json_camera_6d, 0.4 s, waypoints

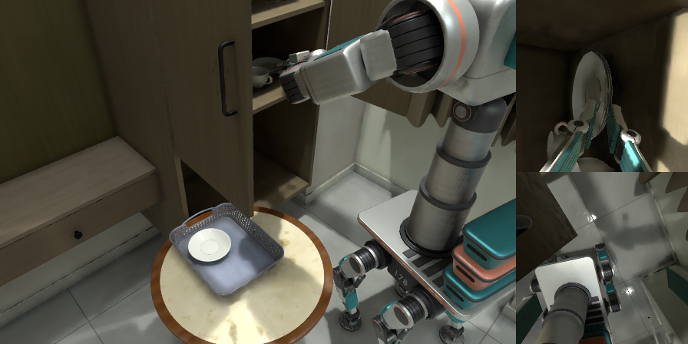R 633 -439 1300, 0 78 63, 88 -30 37, 144. L 100 -428 1642, -43 -16 89, 21 94 27, 15. Camera 1588, 0 -78 -63
{"right": {"position": [0.633, -0.439, 1.300], "rotation": [-0.480, -0.550, 0.684, 0.877, -0.303, 0.372], "gripper": 0.144}, "left": {"position": [0.100, -0.428, 1.642], "rotation": [0.876, -0.308, 0.372, 0.214, 0.938, 0.271], "gripper": 0.015}}

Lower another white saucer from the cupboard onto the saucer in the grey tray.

{"right": {"position": [0.633, -0.439, 1.300], "rotation": [-0.479, -0.550, 0.684, 0.878, -0.302, 0.372], "gripper": 0.144}, "left": {"position": [0.092, -0.432, 1.663], "rotation": [0.887, -0.269, 0.377, 0.182, 0.951, 0.251], "gripper": 0.015}}
